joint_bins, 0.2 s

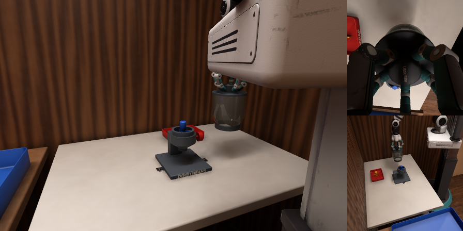R joints -13 21 126 0 32 -147, 468 90 270, 1 0 -100, -94 35 -1, 45, tips 0 -30 146, 29 -9 145, 18 25 146, -18 26 145, -30 -9 145. Torso joints 795. Base. Camera -259 276 360, 97 2 -26, 1 -100 -1

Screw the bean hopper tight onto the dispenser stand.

113 113 129 130 143 105 50 128 128 128 128 128 128 128 128 128 128 128 128 128 128 128 128 128 128 128
